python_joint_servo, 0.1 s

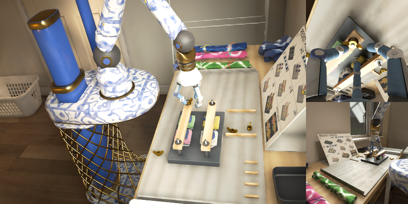R joints -18 18 -36 127 17 39 -40, 403 -84 112, 1 -1 -100, 98 19 1, 46, tips 0 -28 146, 28 16 146, -27 16 146. Torso joints 521. Base. Camera 604 -1027 830, -29 76 -58, 96 23 -18
arm.servo_j([-0.320, 0.318, -0.625, 2.214, 0.290, 0.678, -0.700])
arm.gripper.move(0.046)
arm.move_thumb(0.000, -0.028, 0.146)
arm.move_index(0.028, 0.016, 0.146)
arm.move_middle(-0.027, 0.016, 0.146)
torso.move(0.521)
base.move(0.000, 0.000, 0.000)

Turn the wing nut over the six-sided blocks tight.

arm.servo_j([-0.329, 0.309, -0.628, 2.225, 0.282, 0.676, -0.689])
arm.gripper.move(0.049)
arm.move_thumb(0.000, -0.033, 0.147)
